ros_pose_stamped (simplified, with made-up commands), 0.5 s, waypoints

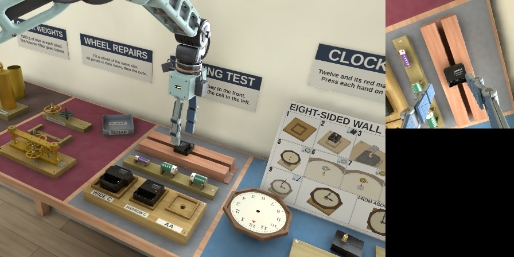R 635 79 103, -1 0 -100, 92 40 -1, 67. Camera 163 -526 575, 55 66 -51, 80 -60 9
pose: {position: {x: 0.6355, y: 0.0795, z: 0.1028}, orientation: {x: -0.546, y: -0.838, z: 0.005, w: 0.004}}
gripper: {position: 0.0666}

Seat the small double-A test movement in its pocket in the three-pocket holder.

pose: {position: {x: 0.6458, y: 0.0853, z: 0.1022}, orientation: {x: -0.517, y: -0.856, z: 0.003, w: -0.002}}
